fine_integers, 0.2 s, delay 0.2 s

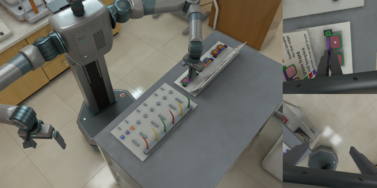R 503 -468 266, 0 0 -100, -64 -77 0, 128. L 496 435 38, 0 0 -100, -99 -17 0, 6. Base. Camera 1180 -359 1316, -50 30 -81, 59 80 -7
50257,-46795,26636,-29476,10735,30,12800,49629,43504,3786,-23989,20242,-22,638,0,0,0

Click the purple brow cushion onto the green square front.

50264,-46798,26619,-29468,10733,39,12800,49702,43489,4520,-23984,20242,-25,2138,-9,-9,5
